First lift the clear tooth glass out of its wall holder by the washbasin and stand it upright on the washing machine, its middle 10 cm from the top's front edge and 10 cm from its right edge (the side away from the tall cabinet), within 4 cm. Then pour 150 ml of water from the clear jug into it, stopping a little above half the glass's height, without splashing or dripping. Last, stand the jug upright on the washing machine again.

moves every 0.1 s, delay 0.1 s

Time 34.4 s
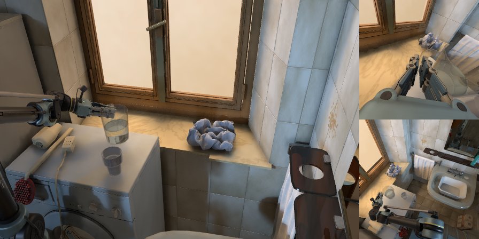C533 R415689559585541533538496408010

R504514509
R502511505
R501506502
R500502499
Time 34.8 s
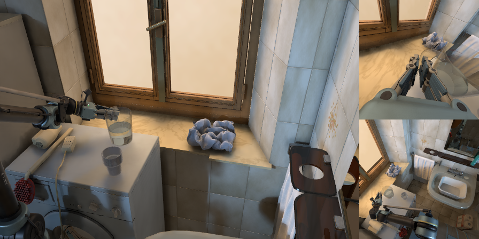C533 R416696563584541535540496408010

hold
R499497499
R499496499498499498500
hold
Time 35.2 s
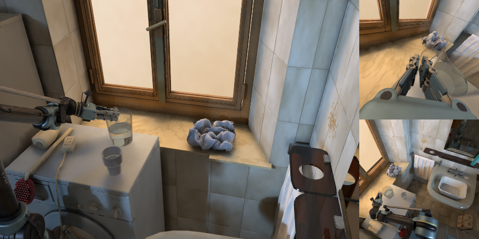C533 R416697563584541535540495408010

hold
R500498499
R500499499
R499501499
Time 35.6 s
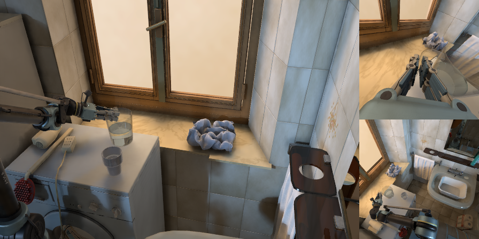C533 R417697564584541535541495409010

R499502498
R499502499
R500502499
R499502499
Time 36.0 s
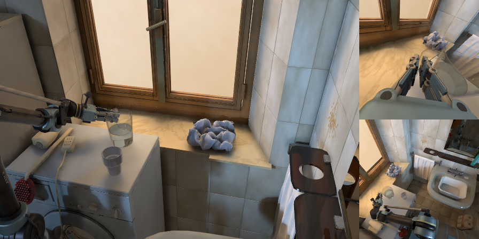C533 R416699564584541535541495409010

R499502498
R499502498
R500497498
R500497498
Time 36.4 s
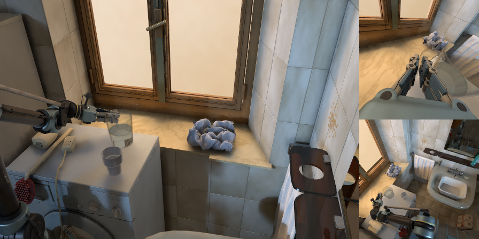C533 R416700564585540535541494409010

hold
hold
hold
hold
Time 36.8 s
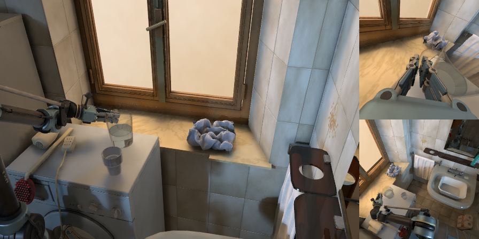C533 R416700564584541535540495409010

R500499499500500500524
hold
R500499499
hold
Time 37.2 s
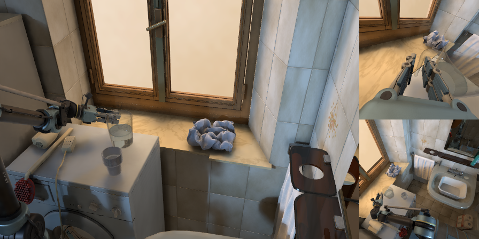C533 R416700564584541535541495409033

hold
hold
hold
hold
